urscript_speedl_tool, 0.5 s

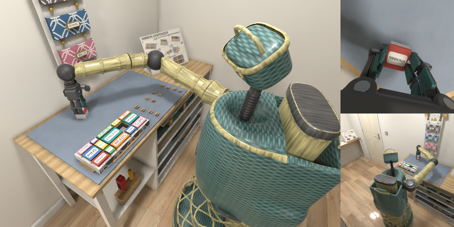R -499 700 831, 1 100 0, 4 0 -100, 50. Base. Camera 768, 2 66 75, 100 -3 0

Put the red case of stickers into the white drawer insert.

speedl(in_tool([0.003, 0.002, -0.074, 0.00, 0.00, 0.00]), a=5)
rq_move(155)
set_base([0.000, 0.000, 0.000])
